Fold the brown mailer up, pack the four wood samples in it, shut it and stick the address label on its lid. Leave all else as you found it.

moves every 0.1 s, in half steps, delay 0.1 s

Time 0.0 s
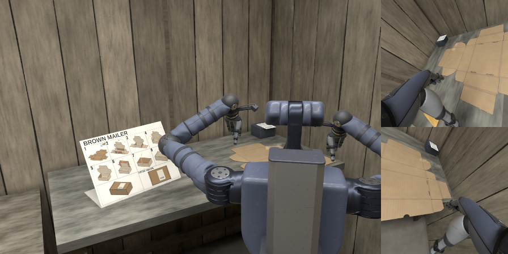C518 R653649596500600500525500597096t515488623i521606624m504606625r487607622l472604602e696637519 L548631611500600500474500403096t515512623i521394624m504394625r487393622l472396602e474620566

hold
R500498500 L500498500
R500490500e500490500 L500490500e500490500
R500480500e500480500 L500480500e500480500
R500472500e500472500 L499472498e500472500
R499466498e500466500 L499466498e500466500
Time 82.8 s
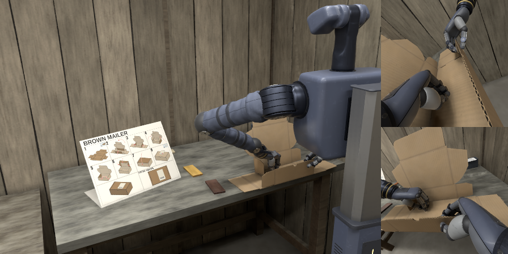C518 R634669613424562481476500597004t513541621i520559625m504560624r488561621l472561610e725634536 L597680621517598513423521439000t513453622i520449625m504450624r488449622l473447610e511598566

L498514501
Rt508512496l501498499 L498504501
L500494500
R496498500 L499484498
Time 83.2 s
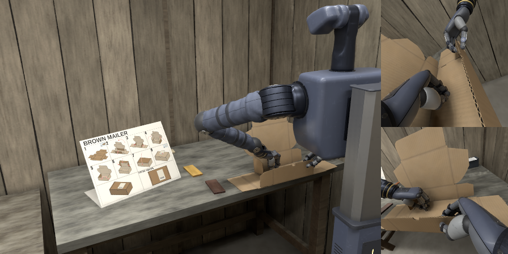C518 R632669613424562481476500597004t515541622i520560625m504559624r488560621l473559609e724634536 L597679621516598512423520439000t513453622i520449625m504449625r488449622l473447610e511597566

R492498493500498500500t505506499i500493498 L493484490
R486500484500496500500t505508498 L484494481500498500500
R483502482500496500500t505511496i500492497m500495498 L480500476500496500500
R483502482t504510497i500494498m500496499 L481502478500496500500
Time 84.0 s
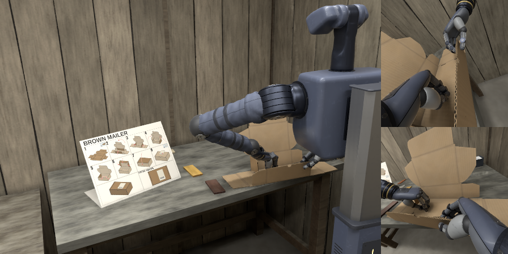C518 R629669609424562479473500596005t516539623i521559625m504559624r488559621l473560609e722635534 L593680616517598512425521437000t513453622i521449626m504450624r488449622l473447610e507599559

R500498500t504512496i499493498m500495498 L497526499t503493497i500507497m500503499
Rt505514495i499492498 Lt504485493i499512495m500505498
Rt505517493i499492497m500494497 Lt504483493i498513495m501506498
hold
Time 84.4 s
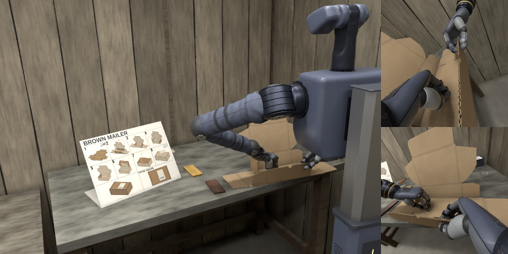C518 R629669608425562478472500596004t515539623i521558625m504559624r488559621l473560609e723635535 L593680617517598513425521438000t513453622i522451625m504450624r488449622l473447610e507600559

Ri500491497m500493497
R499498503500502500500t504513496i500493498m500495498 Lt504484493
R497500504500512500500t502504498i500498499m500498499
R494504505498520501500t500499500i500501500m500501500r500501500l500501500
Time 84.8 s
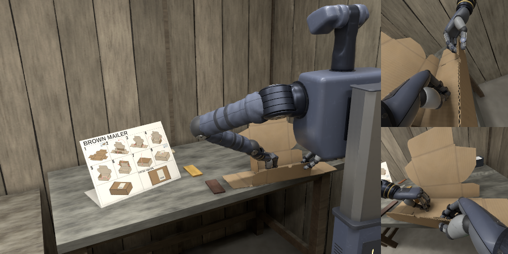C518 R628669609424562481476500597005t515539623i521558625m504559624r488559621l473560609e721636532 L593680617517598513425521438000t514452622i522449626m504450624r488449622l473447610e507600559

R494506505498524501500t500498500i500502500m500502500r500503500l500502500
R495508509499524498500t501500500i500501500m500501500r500501500l500501500 Li498513494
R507510514499516498500t501500500i500502500m500502500r500502500l500502500
R518514520499506498500t501498500i500504500m500504500r500504500l500504500
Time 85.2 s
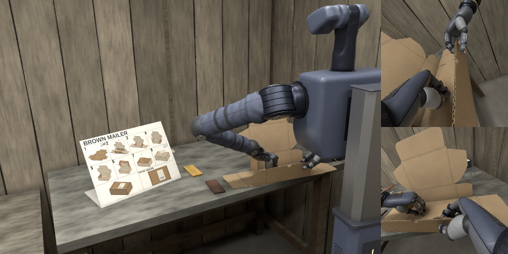C518 R628669611422562493491500600011t515535624i521561625m504561624r488561621l473561609e713639523 L593680617517598513425522438000t514452622i522449626m504450624r488449622l473447610e507600559

R522512518498500496500t500485500i500515500m500513501r500513501l499513500
R518506516t499480499i500519500m500514501r500514501l499515501
R514506511501500497500t499481499l500512500
R513504509t500493499i500501500m500501500r500501500l500502500
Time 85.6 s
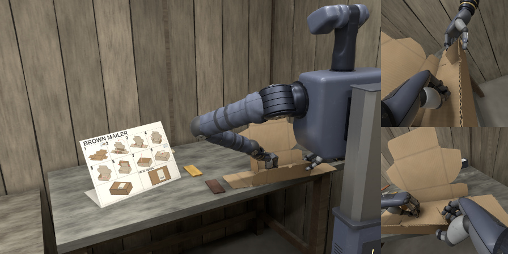C518 R632671613423563493491500600047t515515624i521579625m504575625r488575622l472577609e715638526 L593680617517598513425522438000t514452622i522449626m504450624r488449622l473447610e507600559

R516504506499500498500t500495500i500503500m500506500r500506500l500506500
R519504507498500496500t500499501
R517504508i500503500m500506500l500506500
R520502510501500497500
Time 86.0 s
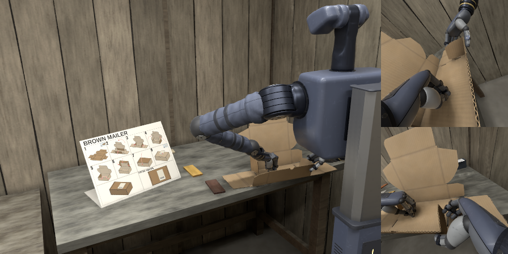C518 R636671614424565493491500600055t515511624i521582625m504581625r488581622l472583609e718637527 L593680617517598513425522438000t514452622i522449626m504450624r488449622l473447610e507600559

R543498515t500501500
R563496526499500498500t500497500i500504500m500504500r500505500l500504500e548470517
R563498550t500493500i500508500m500508500r500509500l500508499e545474539
R554500572499500498500t500497500i500503500m500503500r500504500l500503500
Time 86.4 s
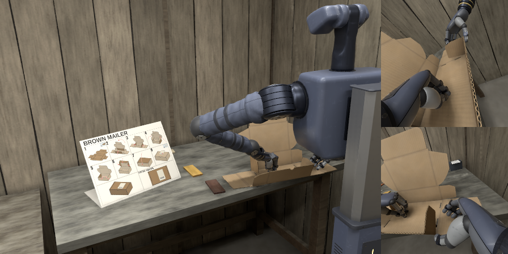C518 R648671620425566494491500600062t515509624i521586625m504585625r488586622l472589609e727631532 L593680617517598513425522438000t514452622i522449626m504450624r488449622l473447610e507600559

R542502584501498497500t500491500i500508500m500509500r500508500l500506498
R529502590502496495500t500490500i500509500m500510500r500509500l500507497
R513500593505492491500
R498500596508488489500i500504500
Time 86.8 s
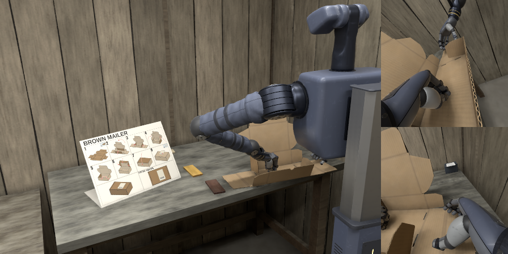C518 R654671640428568492488498599083t515498624i521595625m503596625r488596622l473595607e729630550 L593680617517598513425522438000t514452622i522449626m504450624r488449622l473447610e507600559

R492500596509486487500
R488500596509486487500
R474504591507488488500
R461508587508490489500
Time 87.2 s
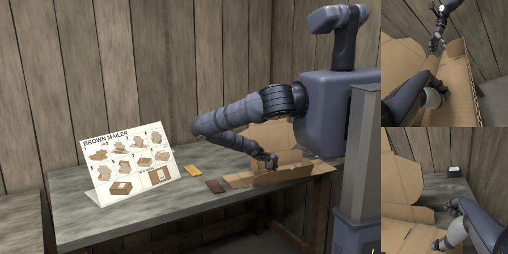C518 R651671660435575489476494597085t515497624i521597625m503597625r488597622l473595607e721631570 L593680617517598513425522438000t514452622i522449626m504450624r488449622l473447610e507600559

R453510584508490489500
R449514575508490489500
R442520541505492491500
R440526504
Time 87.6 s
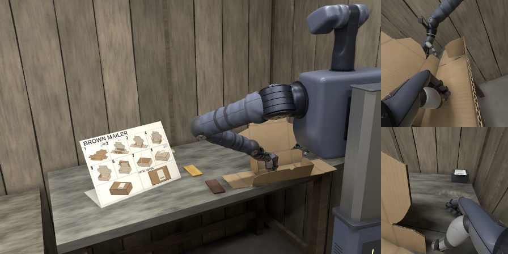C518 R639674674441580488468491594085t515497624i521597625m503597625r488597622l473595607e706631585 L593680617517598513425522438000t514452622i522449626m504450624r488449622l473447610e507600559

R467518478502500499500
R497508466502502499500
R508502479
hold
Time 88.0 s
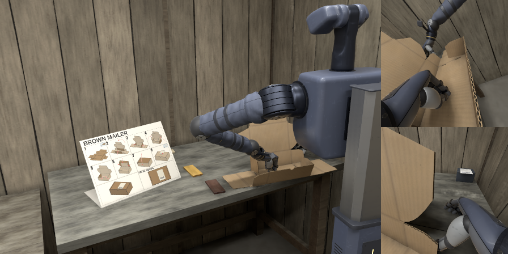C518 R636676669442581489468490594085t515497624i521597625m503597625r488597622l473595607e707633581 L593680617517598513425522438000t514452622i522449626m504450624r488449622l473447610e507600559

R501504502t501500500
hold
hold
Rt500499500
R504500494498502501500t500502500i500499500m501500500r500497500l500499500
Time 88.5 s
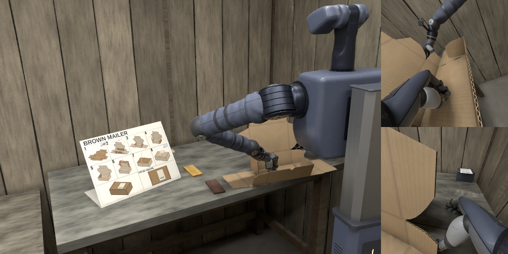C518 R636676669442581489468490594085t515497625i521597625m503597625r488597622l473595607e707633581 L593680617517598513425522438000t514452622i522449626m504450624r488449622l473447610e507600559

R510498475499508503500t500509501i500495501m501497500
R513496463499514507500t500516501i500492501m500496500r500495500l499498501
R513494461498518510500t501522500i500488501m500493500r500496500l499500500
R506494462494516511500t501514499r500496500l499499500
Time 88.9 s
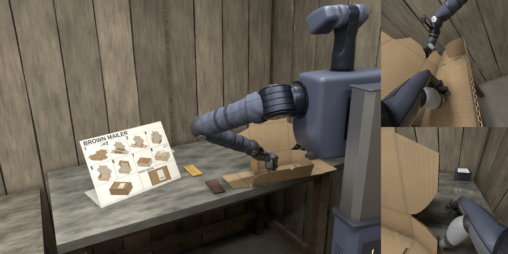C518 R638675663438578493476489597067t515510626i521590626m504594625r488592622l473592608e713635571 L593680617517598513425522438000t514452622i522449626m504450624r488449622l473447610e507600559

R499492461493514512500t501514497i500489499m500491499r500496500l500498501
R490490465491512518500t500488499i500500499m500494500r500494500l500496501
R483490468488508521500t500483500
R478490473488504521500t500480500
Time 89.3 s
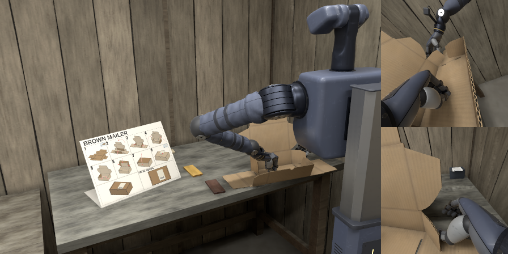C518 R637672654429570496488493599050t515518624i521582626m504585625r488586622l473588609e714637562 L593680617517598513425522438000t514452622i522449626m504450624r488449622l473447610e507600559

R471490476489504523500t500487500
R466492479490504520500t501502500i500499500r500497500l500496500
R462496485492502515500t502515500i500495500m500498500
R466500489496502511500t502522498i500492499m500496499r500495500l500495500
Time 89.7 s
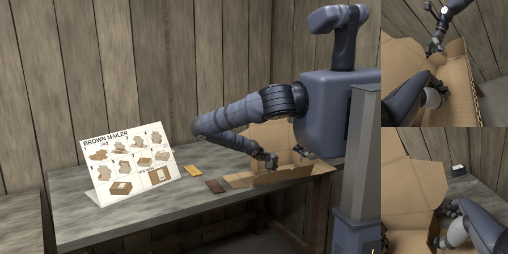C518 R631670648419558493491500600062t514507624i521584626m504584625r488583622l473584609e711640558 L593680617517598513425522438000t514452622i522449626m504450624r488449622l473447610e507600559

R477504493499502507500t502524497i500489499m500494499
R485504496500500504500t501518497i500490499m500493499r500495500l500496500
R485504496500498504500t501514497i500489499m500492500r500493500l500494500
R486504498500500504500t501511497i500489498m500492499r500492500l500492500
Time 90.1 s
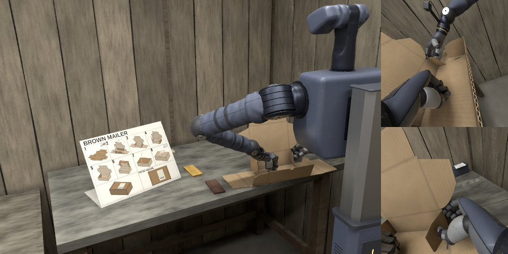C518 R626669646416554493492500600028t515533622i521574625m504577624r488578622l473579609e709641557 L593680617517598513425522438000t514452622i522449626m504450624r488449622l473447610e507600559

R485506496498500505500t501506499i500491499m500493500r499492500l500493500
R486506498t501502500i500494499l500495500
R487504501499500503500t501503500i500495500r500497500
R488502503500500504500t501504499m500498500
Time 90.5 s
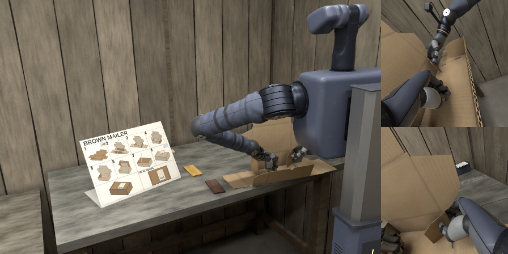C518 R623670645414551493492500600013t515539620i521566624m504569624r487569622l473571609e708642557 L593680617517598513425522438000t514452622i522449626m504450624r488449622l473447610e507600559

R486502504t501506498i500494499m500495499r500497500l500497500
R486502504499500503500t502507498i500493498r500495500l499495500
R487502506499500503500t502506498i500492498m500495499r500495500l500495500
R487504506t502505499r500496500l500496500
